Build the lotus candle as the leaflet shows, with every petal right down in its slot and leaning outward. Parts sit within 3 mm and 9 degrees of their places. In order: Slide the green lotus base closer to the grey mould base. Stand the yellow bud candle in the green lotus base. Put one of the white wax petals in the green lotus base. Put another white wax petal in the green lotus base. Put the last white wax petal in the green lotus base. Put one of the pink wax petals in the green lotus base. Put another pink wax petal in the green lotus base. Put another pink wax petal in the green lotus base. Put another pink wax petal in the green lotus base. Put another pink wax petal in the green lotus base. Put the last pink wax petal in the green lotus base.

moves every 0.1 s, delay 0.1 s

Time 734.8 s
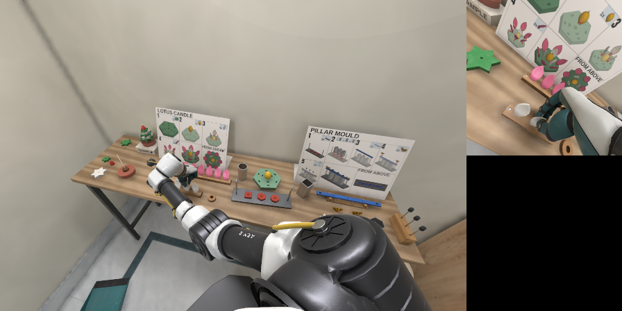C542 R444666384497599488525513596001t515537624i524553626m506554625r490540564l479539558e486614300 E458542

Rt501511497i498493497m500495498r500500497
R500497499i498492497m500495498r500500497l501500498
R500496499l500500498
R500494499t501512496r500500497l500500498
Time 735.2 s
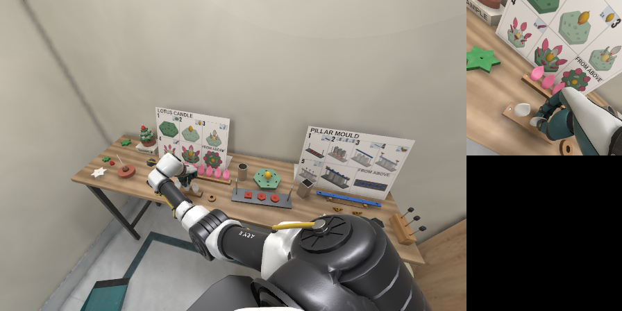C542 R444666384497599488525513596001t515536624i524552626m506553625r490540561l479540555e486614300 E458542

R500489499t501513496l500500498
R500482500r500501497l500501498
R500472500l500501498
R502463501r500501498l500501498
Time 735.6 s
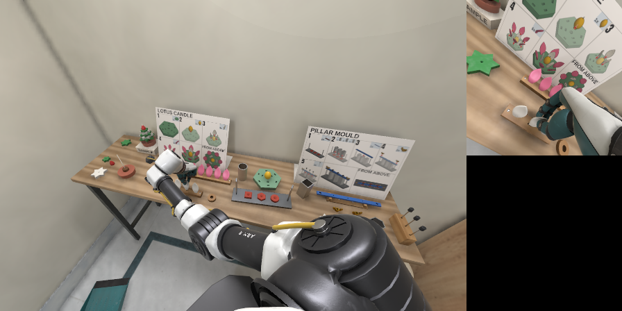C542 R444659384497599488525513596001t515537624i524552626m506553625r490541558l478541553e486614300 E458542

R510452503500502500500t501514495i498492496r500501498
R522447506500505500500i498491496m499494497l500501499
R538455508500508500500t502515495r500501499
R552468510500511499500r499502499
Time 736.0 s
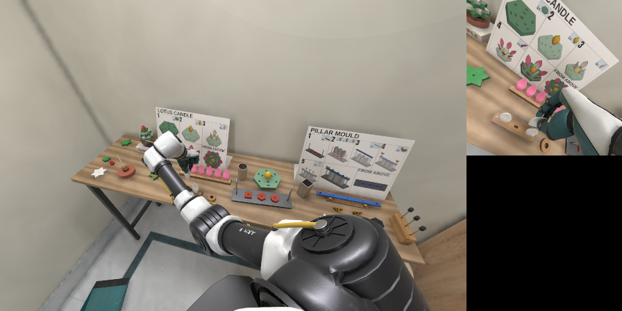C542 R453640387495599488531512594001t514537624i524552625m506554625r490542556l478542551e489613304 E458542

R561482510499513499500
R564491511499514500500
R565497511500514500500
R564498510500514499500
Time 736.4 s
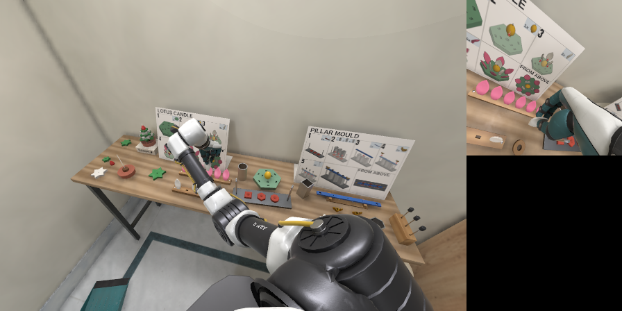C542 R479636392493599489549513586001t514537624i525552625m506554625r489543556l478542551e505617311 E458542

R564498510500514499500
R564497510500514499500
R564497510500515499500
R564498510500515500500
